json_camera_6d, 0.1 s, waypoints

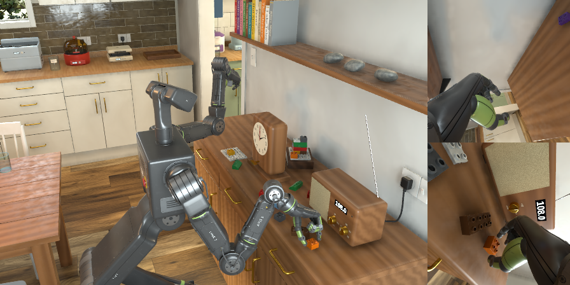R 337 333 1335, 26 96 -9, 89 -20 40, 27, tips 15 17 124, 15 75 125, 6 44 74, -10 40 67, -22 39 60. L 81 -282 2034, -26 50 83, -90 19 -39, 26, tips 15 -18 124, 15 -75 126, 7 -43 74, -10 -40 66, -22 -39 59. Base. Camera 888, -2 -91 -41
{"right": {"position": [0.337, 0.333, 1.335], "rotation": [-0.371, 0.183, 0.910, 0.892, -0.201, 0.405], "gripper": 0.027, "thumb": [0.015, 0.017, 0.124], "index": [0.015, 0.075, 0.125], "middle": [0.006, 0.044, 0.074], "ring": [-0.010, 0.040, 0.067], "little": [-0.022, 0.039, 0.060]}, "left": {"position": [0.081, -0.282, 2.034], "rotation": [0.347, 0.848, -0.400, -0.903, 0.186, -0.389], "gripper": 0.026, "thumb": [0.015, -0.018, 0.124], "index": [0.015, -0.075, 0.126], "middle": [0.007, -0.043, 0.074], "ring": [-0.010, -0.040, 0.066], "little": [-0.022, -0.039, 0.059]}, "base": [0.000, 0.000, 0.000]}

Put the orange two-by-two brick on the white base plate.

{"right": {"position": [0.337, 0.340, 1.338], "rotation": [-0.374, 0.184, 0.909, 0.890, -0.205, 0.408], "gripper": 0.020, "thumb": [0.015, 0.021, 0.124], "index": [0.015, 0.069, 0.125], "middle": [0.006, 0.043, 0.074], "ring": [-0.010, 0.041, 0.066], "little": [-0.021, 0.039, 0.059]}, "left": {"position": [0.081, -0.282, 2.034], "rotation": [0.347, 0.852, -0.393, -0.902, 0.188, -0.389], "gripper": 0.026, "thumb": [0.015, -0.018, 0.124], "index": [0.015, -0.075, 0.126], "middle": [0.007, -0.043, 0.074], "ring": [-0.010, -0.040, 0.066], "little": [-0.021, -0.039, 0.059]}, "base": [0.000, 0.000, 0.000]}
